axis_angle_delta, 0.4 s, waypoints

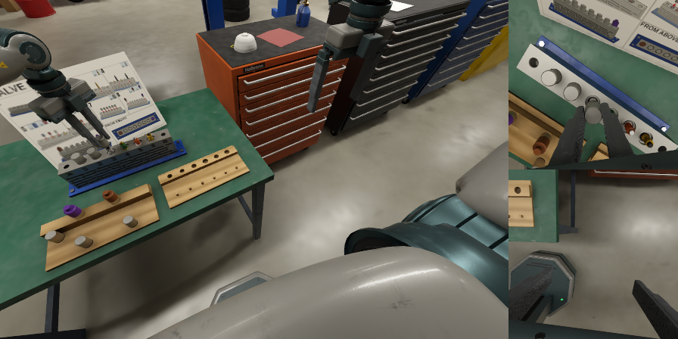R 453 -397 287, 0 0 -100, 0 -100 0, 128. L 716 253 152, 0 0 -100, 77 -64 0, 25. Base. Camera 123 -29 583, 55 -23 -80, -39 -92 0

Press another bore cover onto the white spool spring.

right position: 0.0 0.0 0.0; rotation: -0.65 -0.76 0.03 0.1
left position: -0.1 0.1 -2.6; rotation: -0.06 0.02 -1.00 0.7; gripper: 0.0
base: 0.0 0.0 0.0
